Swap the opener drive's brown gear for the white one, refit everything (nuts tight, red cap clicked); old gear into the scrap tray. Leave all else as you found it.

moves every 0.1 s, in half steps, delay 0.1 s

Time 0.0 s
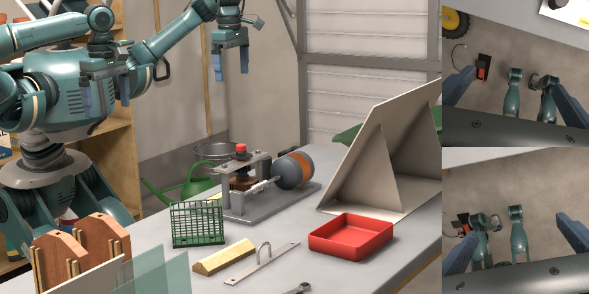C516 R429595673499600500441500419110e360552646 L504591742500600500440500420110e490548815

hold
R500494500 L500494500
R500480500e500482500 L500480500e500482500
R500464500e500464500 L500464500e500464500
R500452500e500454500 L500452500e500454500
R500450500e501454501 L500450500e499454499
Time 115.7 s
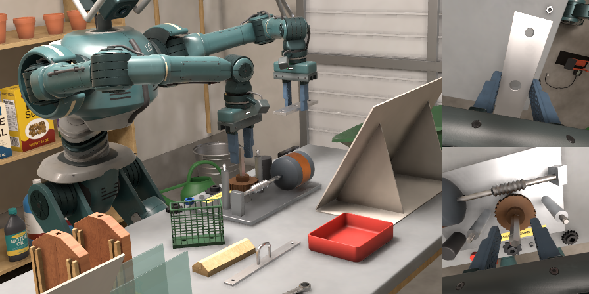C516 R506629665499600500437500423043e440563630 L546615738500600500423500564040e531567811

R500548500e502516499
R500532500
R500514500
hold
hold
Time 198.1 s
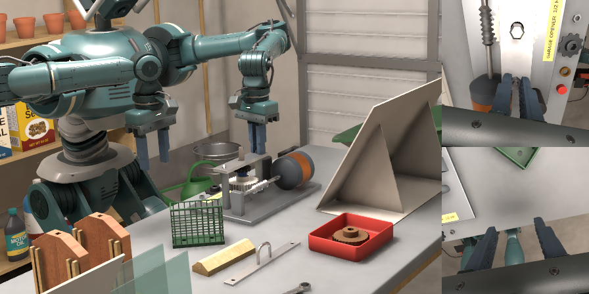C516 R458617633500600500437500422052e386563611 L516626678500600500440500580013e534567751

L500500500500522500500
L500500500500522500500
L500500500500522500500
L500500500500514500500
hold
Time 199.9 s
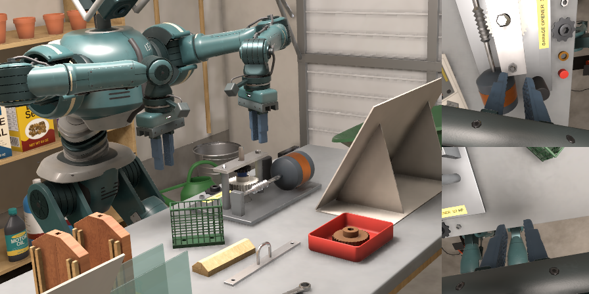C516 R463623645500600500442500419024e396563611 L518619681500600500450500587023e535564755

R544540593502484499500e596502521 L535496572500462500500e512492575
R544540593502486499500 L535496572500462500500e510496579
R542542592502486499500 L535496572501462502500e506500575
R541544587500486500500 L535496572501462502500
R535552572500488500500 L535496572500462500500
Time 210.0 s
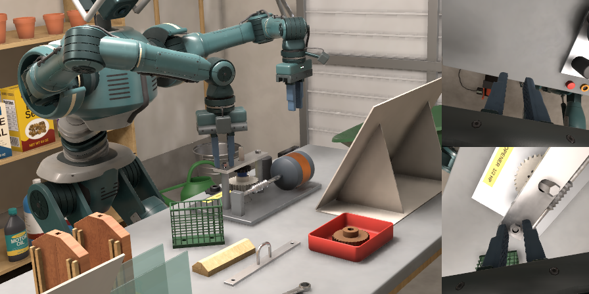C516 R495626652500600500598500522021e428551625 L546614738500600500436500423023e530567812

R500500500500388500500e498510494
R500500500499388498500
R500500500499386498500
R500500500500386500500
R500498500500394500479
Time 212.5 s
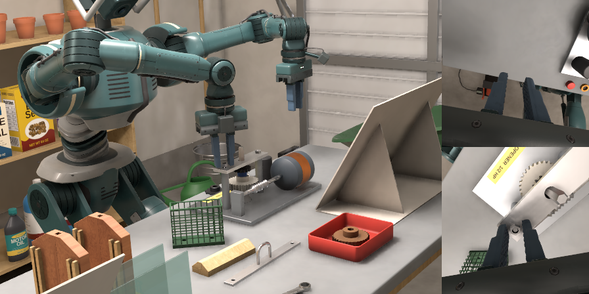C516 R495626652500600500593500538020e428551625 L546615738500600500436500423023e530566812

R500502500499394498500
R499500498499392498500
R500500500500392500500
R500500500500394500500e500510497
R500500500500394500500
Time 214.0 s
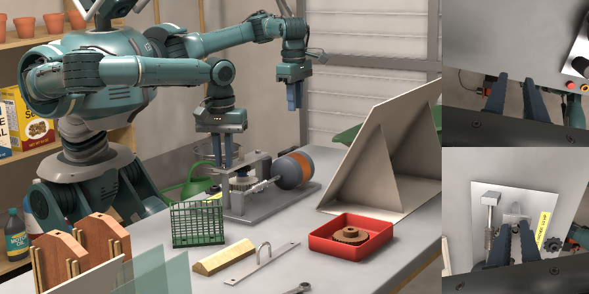C516 R495626652500600500405500531014e428561621 L546615738500600500436500423023e530566812

R500500500500500500500
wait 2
R501500502500546500500
R501500502500594500500
R501500502500614500500
R501500502501614502500e501486504
R501500502503614500500
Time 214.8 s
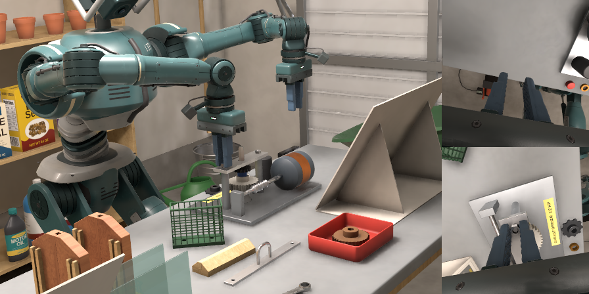C516 R495626652500600500434500575014e428560622 L546614738500600500436500423023e530567812

R501502502502614499500
R501502502500616500500e499482506
R500502500500616500500
R502502499500614500500
R502502499500614500500
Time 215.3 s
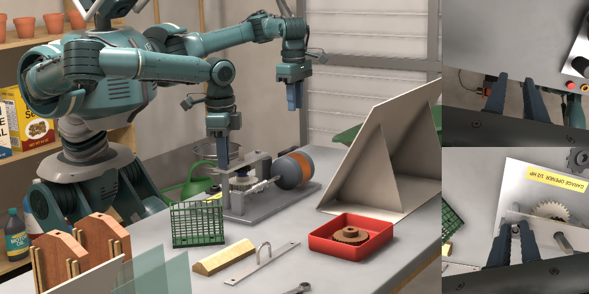C516 R495626652500600500532500595014e428555623 L546615738500600500436500423023e530566812

R502502499500616500500e502480509
R502502499500616500500
R502502499502614499500
R502502499502614499500
R500502500501614502500e503476513
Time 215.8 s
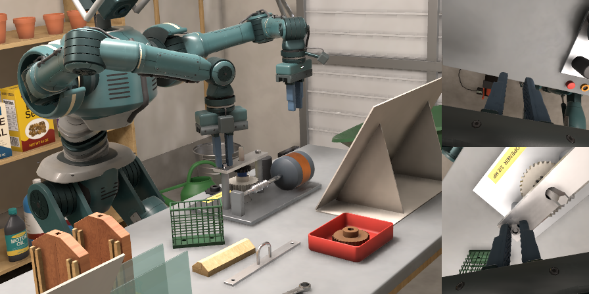C516 R495626652500600500598500520014e428551625 L546614738500600500436500423023e530566812

R500502500501608502510
R500502500500568500507
R499500498500516500500
R500498500500454500500
R500500500500410500500
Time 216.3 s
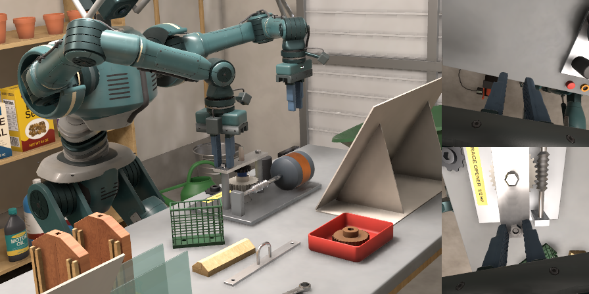C516 R495626652500600500588500452021e429547627 L546615738500600500436500423023e530567812

R500500500500390500500
R500500500499386498500
R500500500499386498500
R500500500497386500500
R502500499500386500500e501514494
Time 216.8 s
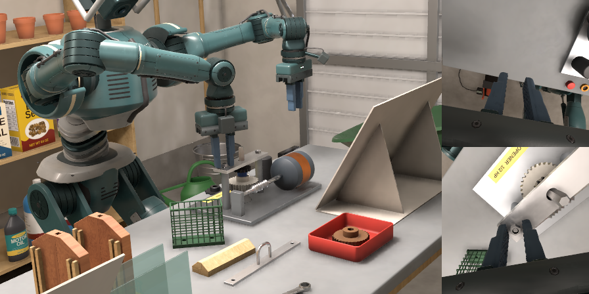C516 R495626652500600500591500542021e428552624 L546614738500600500436500423023e530567812

R500500500500386500500
R500500500500386500500
R500500500499386498500
R499500498499386498500
R500502500500386500500
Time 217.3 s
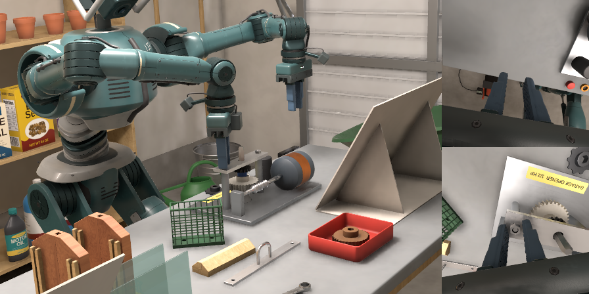C516 R495626652500600500510500600021e428557623 L546615738500600500436500423023e530566812

R500500500500386500500e502510499
R500500500500386500500
R500498500499386498500
R500500500499386498500
R500502500500386500500
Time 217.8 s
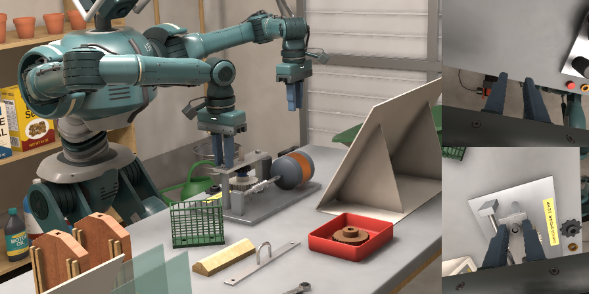C516 R495626652500600500419500559021e428560622 L546615738500600500436500423023e530567812

R500502500500386500500e502506499
R500500500499386498500
R500500500499394498479
R500500500498430501500
R500500500498470501500
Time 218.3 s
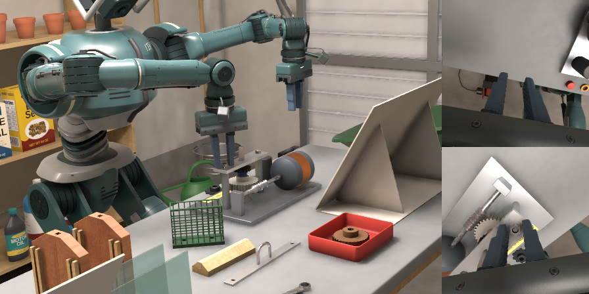C516 R495626652500600500407500462018e427563621 L546614738500600500436500423023e530566812

hold
hold
hold
hold
R500500500500546500500
R500500500500594500500
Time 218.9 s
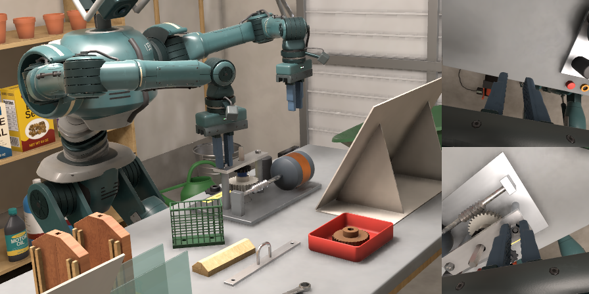C516 R495626652500600500412500453013e428563621 L546615738500600500436500423023e530566812

R500500500502614499500
R500500500502614499500e501484504
R500500500501614502500
R500500500501616502500
R500500500500616500500
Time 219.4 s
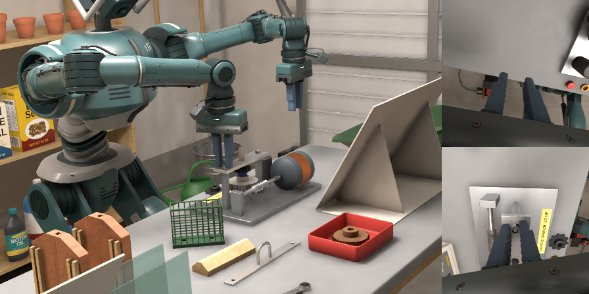C516 R495626652500600500414500551013e428561622 L546615738500600500436500423023e530567812

R500500500500614500500
R500500500500614500500e498482504
R500500500500616500500
R500500500500616500500
R500500500500614500500
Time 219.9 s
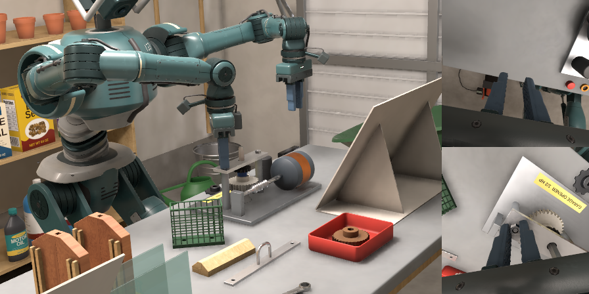C516 R495626652500600500502500600013e428557623 L546614738500600500436500423023e530566812

R500500500500614500500e501480507
R500500500502616499500
R500500500503616500500
R500500500501614502500
R500500500501614502500
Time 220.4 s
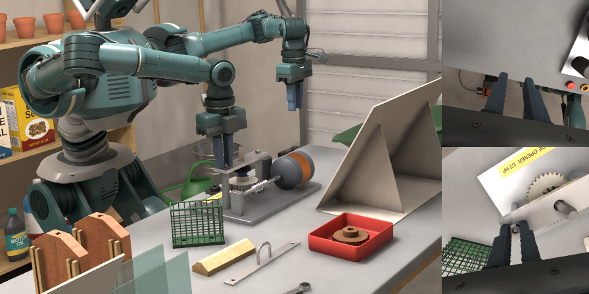C516 R495626652500600501587500549013e428553624 L546615738500600500436500423023e530566812

R500500500500614500500e502476512
R500500500500616500500
R500500500500608500510
R500500500500566500509
R500500500500514500500
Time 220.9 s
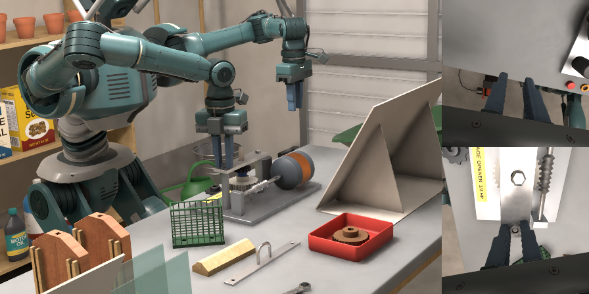C516 R495626652500600500589500454020e429548627 L546615738500600500436500423023e530567812

R500500500500456500500
R500500500500412500500
R500500500500390500500
R500500500500386500500
R500500500499386498500e499514493
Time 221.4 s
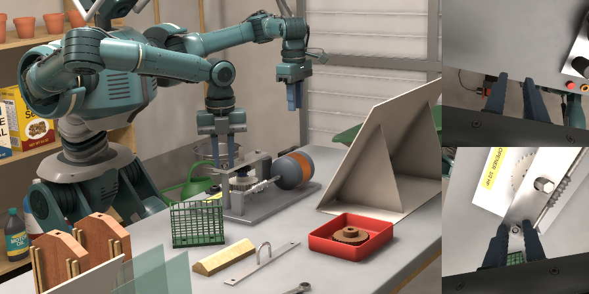C516 R495626652500600501599500512021e428551625 L546614738500600500436500423023e530567812

R500500500499386498500
R500500500499386498500
R500500500498386501500
R500500500498386501500
R500500500500386500500
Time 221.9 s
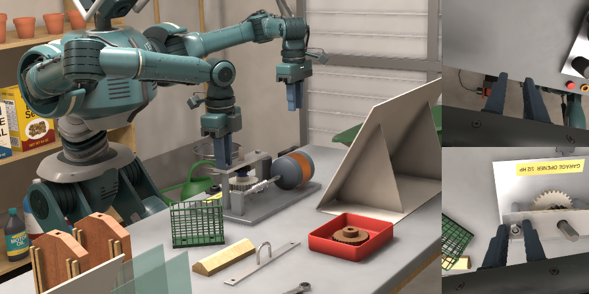C516 R495626652500600500540500592021e428555623 L546615738500600500436500423023e530566812

R500500500500386500500e496510495
R500500500499386498500
R500500500499386498500
R499502498500386500500
R500500500500386500500
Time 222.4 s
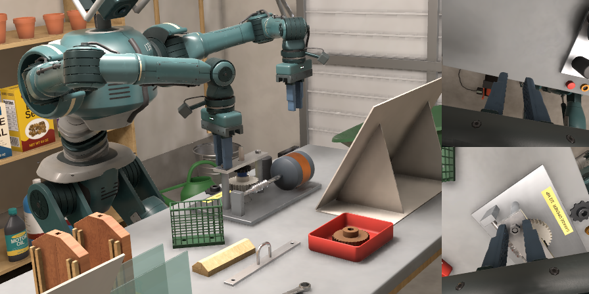C516 R495626652500600500441500581021e428559622 L546615738500600500436500423023e530566812

R500500500500386500500e502508499
R500500500500386500500
R500500500500386500500
R500500500500386500500
R500500500499394498479
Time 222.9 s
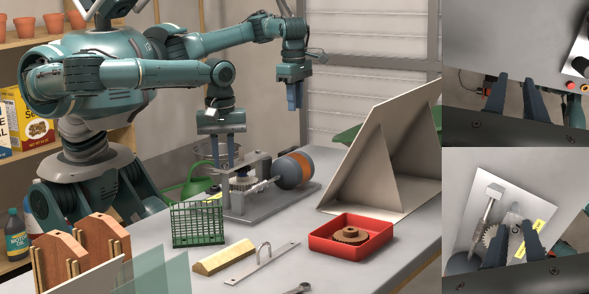C516 R495626652500600500400500491021e428562621 L546614738500600500436500423023e530566812

R500500500499430498500
R500500500500470500500
hold
hold
hold
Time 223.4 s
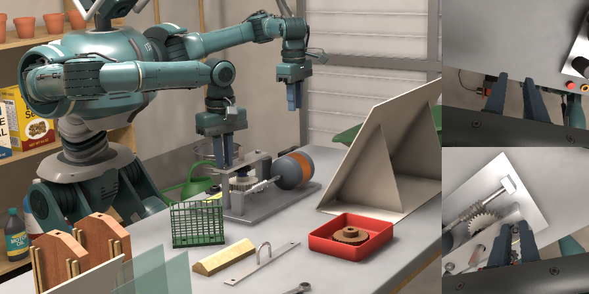C516 R495626652500600501413500450012e428564621 L546615738500600500436500423023e530566812

hold
R500500500500546500500e500486503
R500500500500592500500
R500500500500614500500
R500500500501614502500
R500500500501614502500
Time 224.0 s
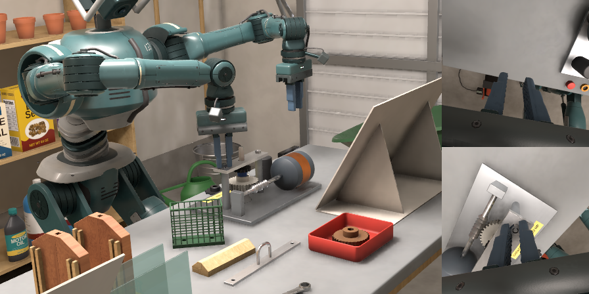C516 R495626652500600500400500501012e428562621 L546615738500600500436500423023e530566812

R500500500500616500500
R500500500500616500500e501484504
R500500500500614500500
R500500500500614500500
R500500500500616500500
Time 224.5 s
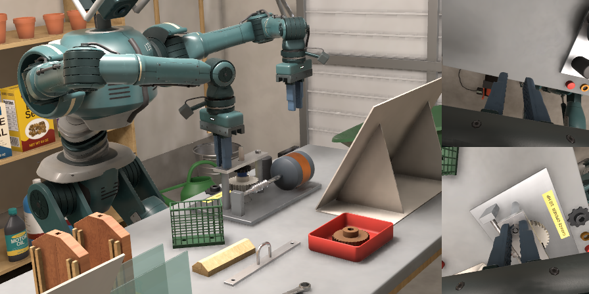C516 R495626652500600500451500587012e428559622 L546614738500600500436500423023e530566812

R500500500500616500500e503482507
R500502500500614500500
R500502500503614500500
R500502500503616500500
R500502500500616500500e502480509
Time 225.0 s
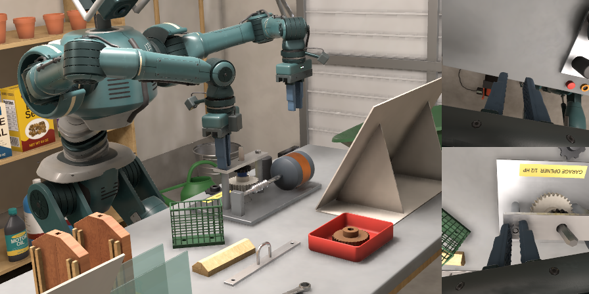C516 R495626652500600500551500586012e428555623 L546615738500600500436500423023e530566812

R500502500500614500500
R500502500501614502500
R500502500501614502500
R500502500501616502500e504478512
R500502500500608500510
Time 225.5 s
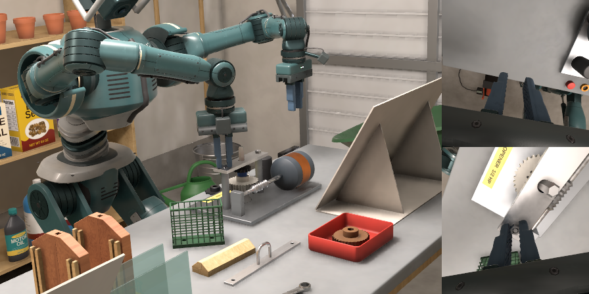C516 R495626652500600500600500499012e428551625 L546614738500600500436500423023e530567812

R500502500500566500509
R500502500500514500500
R500498500500456500500
R500498500500412500500
R500500500500390500500
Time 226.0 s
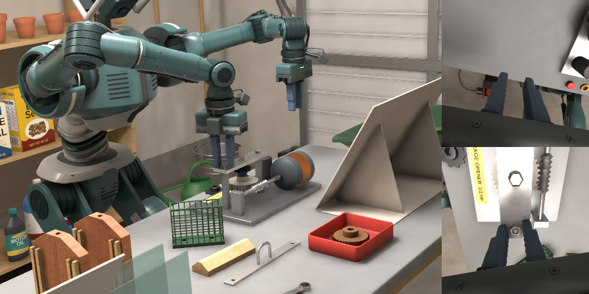C516 R495627652500600500593500463021e429549626 L546615738500600500436500423023e530566812

R500500500498386501500
R502500499499386498500
R500500500500386500500e498514494
R499500498500386500500
R500500500499386498500
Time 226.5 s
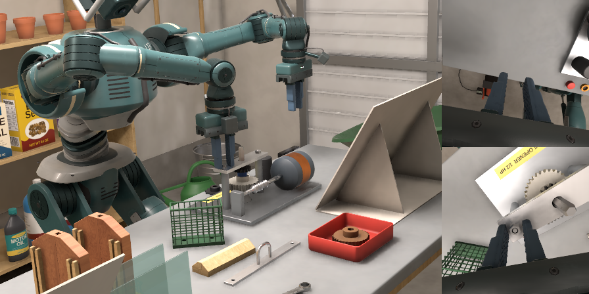C516 R495626652500600500580500560021e428554624 L546615738500600500436500423023e530567812

R500500500499386498500
R500500500500386500500
R500500500500386500500e500508497
R500500500499386498500
R500500500499386498500
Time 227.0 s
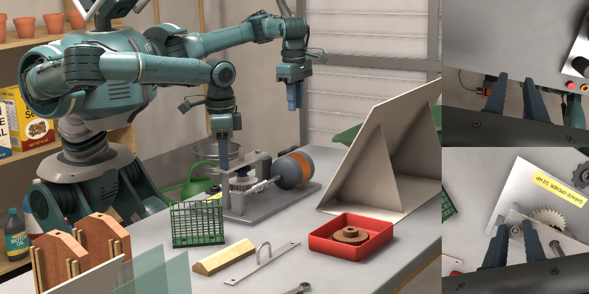C516 R495626652500600501489499599021e428558622 L546614738500600500436500423023e530567812

R500502500500386500500
R502500499500386500500
R500500500500386500500
R500500500499386498500
R500500500499386498500e499504498
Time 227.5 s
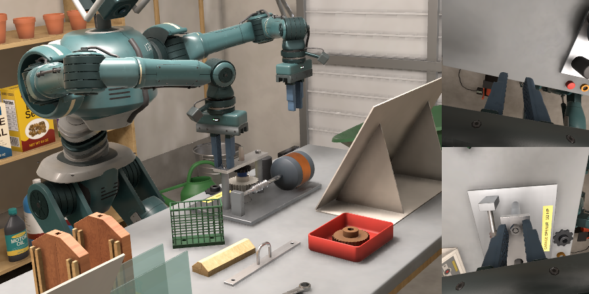C516 R495626652500600501409500541021e428562621 L546615738500600500436500423023e530566812

R498500501498386501500
R500500500498394501479
R500502500500430500500
R500500500500470500500
hold
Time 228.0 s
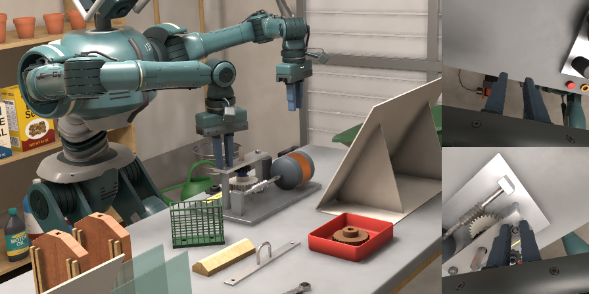C516 R495626652500600500412500453013e428564621 L546615738500600500436500423023e530566812

hold
R500500500500546500500
R500500500500592500500
R500500500500614500500e500486503
R500500500500616500500
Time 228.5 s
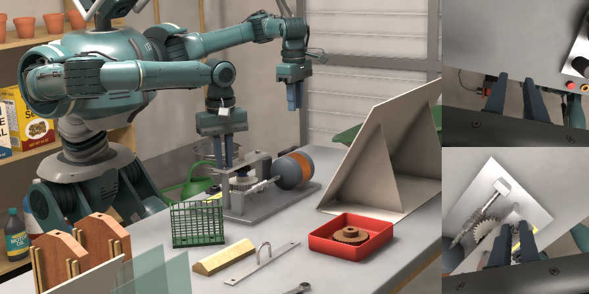C516 R495627652500600500402500480012e428564621 L546615738500600500436500423023e530566812

R500500500500616500500
R500500500502614499500
R500500500502614499500e500486503
R500500500500614500500
R500500500500616500500
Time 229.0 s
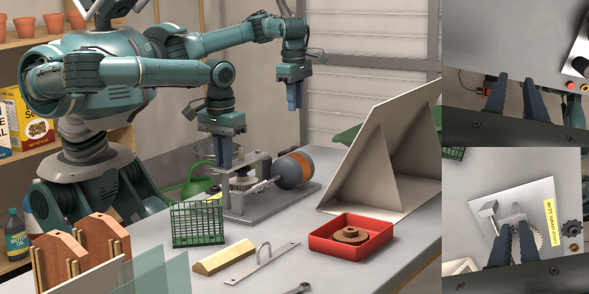C516 R495627652500600500434500575012e428560622 L546614738500600500436500423023e530566812

R500500500500616500500
R500500500501614502500e501480507
R500500500503614500500
R500500500500616500500
R500500500500616500500
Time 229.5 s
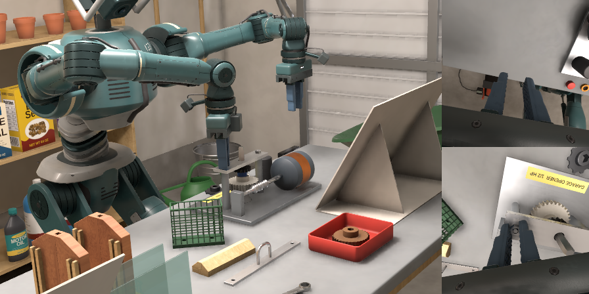C516 R495627652500600500532500595012e428556623 L546615738500600500436500423023e530567812

R500500500500614500500
R500500500500614500500
R500500500501616502500e503480510
R500500500501616502500
R500500500500614500500
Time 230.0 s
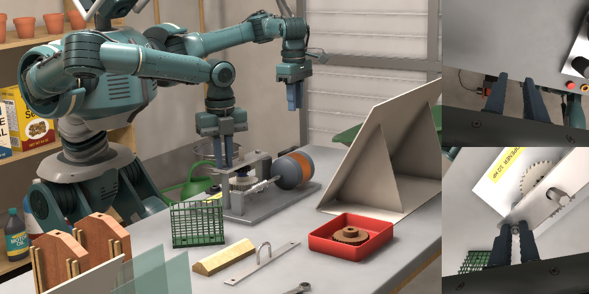C516 R495627652500600500598500520012e428552625 L546615738500600500436500423023e530567812

R500500500500606500510
R500500500500566500509
R500500500500516500500
R500500500500456500500
R500500500500410500500
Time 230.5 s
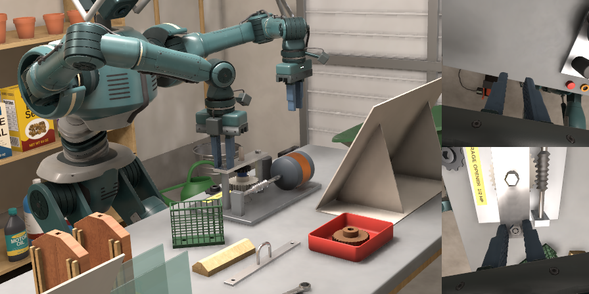C516 R495627652500600500588500452021e429549626 L546614738500600500436500423023e530567812

R500500500500390500500
R500500500500386500500e499514493
R500500500499386498500
R500500500499386498500
R499502498500386500500
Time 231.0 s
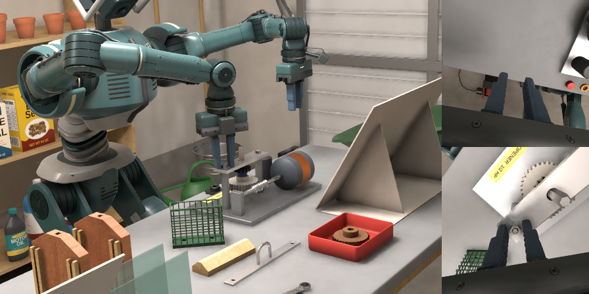C516 R495627652500600500591500542021e428553624 L546614738500600500436500423023e530566812

R499502498500386500500
R502500499499386498500
R500500500499386498500e500510497
R500500500500386500500
R500500500500386500500
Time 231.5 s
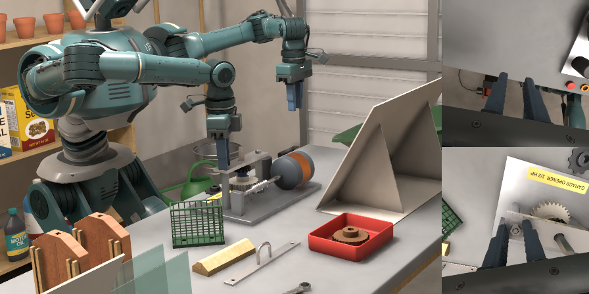C516 R495627652500600500510500600021e428558622 L546615738500600500436500423023e530566812

R500500500499386498500
R500500500499386498500
R500500500500386500500
R500502500498386501500e502508499
R500500500499386498500
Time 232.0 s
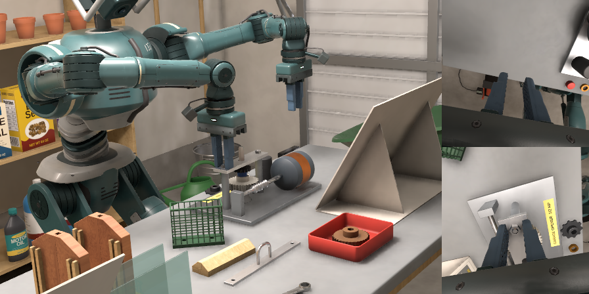C516 R495627652500600500419500559021e428562621 L546614738500600500436500423023e530566812

R500500500499386498500
R500502500500386500500
R500500500498394501479
R502500499500430500500
R500500500500478500500
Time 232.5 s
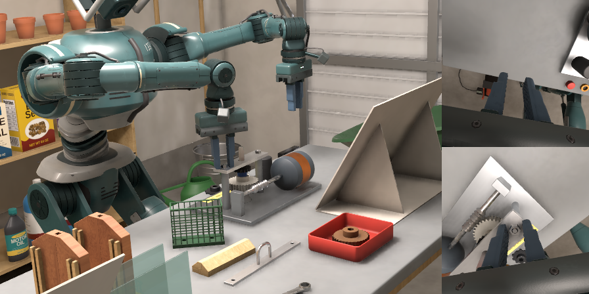C516 R495627652500600500407500462021e428564621 L546615738500600500436500423023e530566812

R500500500500538500500e498490501
R500500500500584500500
R500502500500604500500
R500502500501608502500
R500502500501610502500e501484504
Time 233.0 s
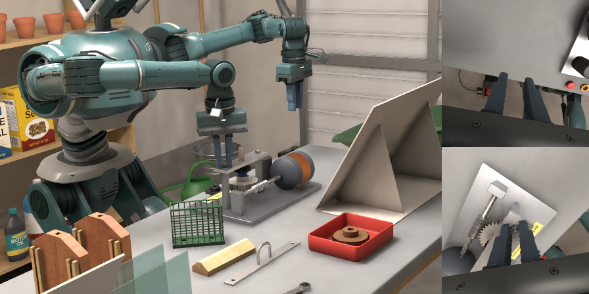C516 R495627652500600500400500498012e428563621 L546615738500600500436500423023e530566812

R500502500500610500500
R500502500500610500500
R500502500500610500500
R500502500500608500500
R500502500500602500500
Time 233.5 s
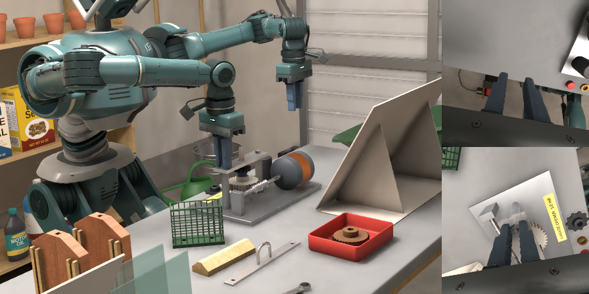C516 R495627652500600500445500583012e428560622 L546614738500600500436500423023e530566812

R500502500500566500500
hold
hold
hold
R500502500500518500500e500490503
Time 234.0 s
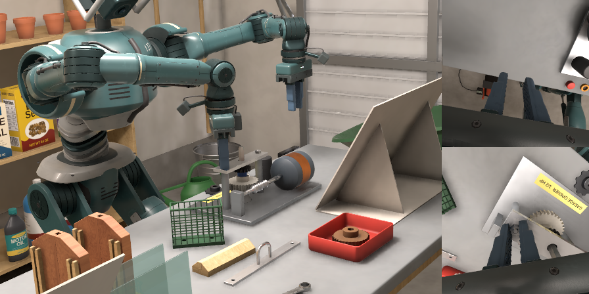C516 R495627652500600500490500600012e428559622 L546614738500600500436500423023e530566812

R500502500502538499500
R500502500502546499500
R500502500500546500500
R500502500500536500500
R500502500500522500500
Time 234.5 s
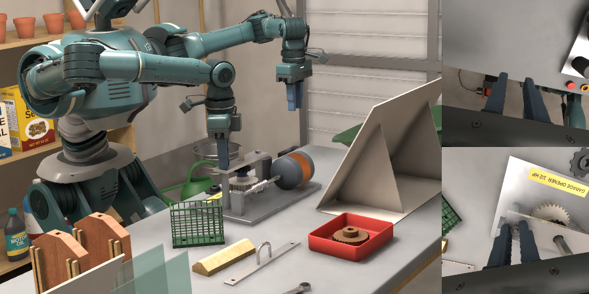C516 R495627652500600500520500598012e428557623 L546615738500600500436500423023e530566812

R500502500500516500500
R500502500501516502500
R500502500500516500500
R500502500500516500500
R500502500502526499500
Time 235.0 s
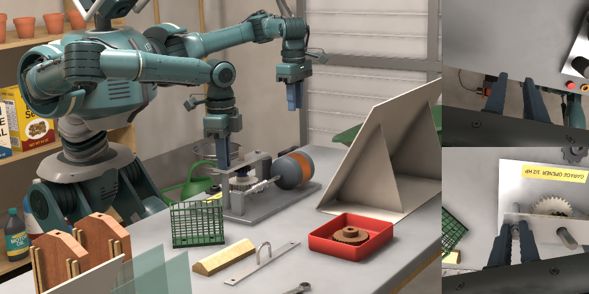C516 R495627652500600500537500593012e428556623 L546614738500600500436500423023e530566812

R500502500502540499500
R500502500500546500500
R500502500500546500500
R500502500500534500500
R500502500501522502500
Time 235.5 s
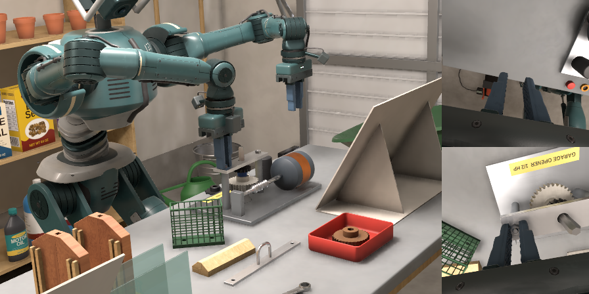C516 R495627652500600500566500575012e428555623 L546615738500600500436500423023e530566812

R500502500501516502500
R500502500500516500500
R500502500500516500500
R500502500500516500500
R500502500500526500500
